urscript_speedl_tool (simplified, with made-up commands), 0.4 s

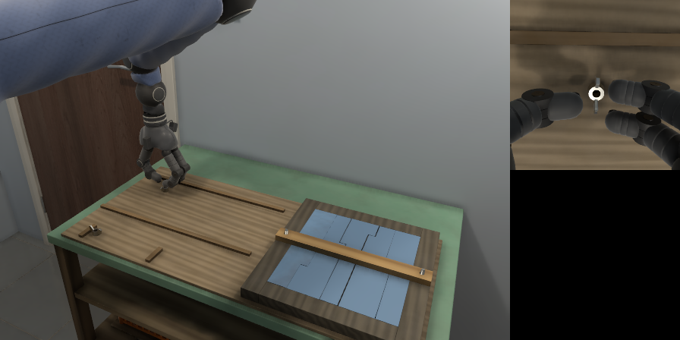R -249 611 1064, 4 100 -2, 88 -5 -48, 20, tips 0 -22 159, 15 20 160, -15 21 160. Base. Camera 648, 1 47 88, 100 -1 0

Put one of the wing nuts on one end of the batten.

speedl(in_tool([0.000, -0.003, 0.056, 0.00, -0.01, 0.00]), a=5)
rq_move(221)
set_thumb([0.000, 0.000, 0.000])
set_index([0.000, 0.000, 0.000])
set_middle([0.000, 0.000, 0.000])
set_base([0.000, 0.000, 0.000])
